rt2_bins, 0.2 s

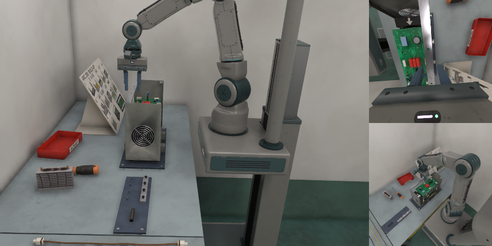R 452 -40 258, 0 1 -100, 100 0 0, 36. Base. Camera 320 1250 639, -6 -92 -38, -100 4 6

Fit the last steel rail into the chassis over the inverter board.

0 127 128 137 128 128 128 171 128 128 128
